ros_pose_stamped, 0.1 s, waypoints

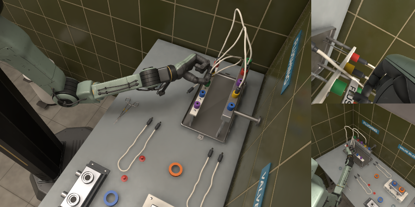R 795 24 1034, 92 -35 -16, 36 93 7, 1, tips 23 41 127, 24 68 130, 8 54 75, -14 52 67. Base. Camera 521 -584 1770, 4 55 -83, 100 -7 0
pose: {position: {x: 0.7946, y: 0.0242, z: 1.0336}, orientation: {x: 0.162, y: 0.744, z: -0.093, w: 0.642}}
gripper: {position: 0.0009}
thumb: {thumb_x: 0.0232, thumb_y: 0.0410, thumb_z: 0.1274}
index: {index_x: 0.0245, index_y: 0.0677, index_z: 0.1302}
middle: {middle_x: 0.0079, middle_y: 0.0542, middle_z: 0.0748}
ring: {ring_x: -0.0135, ring_y: 0.0517, ring_z: 0.0669}
base: {forward: 0.0000, left: 0.0000, turn_left: 0.000}

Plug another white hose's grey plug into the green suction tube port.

pose: {position: {x: 0.7945, y: 0.0243, z: 1.0345}, orientation: {x: 0.162, y: 0.744, z: -0.093, w: 0.642}}
gripper: {position: 0.0000}
thumb: {thumb_x: 0.0240, thumb_y: 0.0529, thumb_z: 0.1214}
index: {index_x: 0.0265, index_y: 0.0559, index_z: 0.1232}
middle: {middle_x: 0.0079, middle_y: 0.0541, middle_z: 0.0745}
ring: {ring_x: -0.0136, ring_y: 0.0521, ring_z: 0.0667}
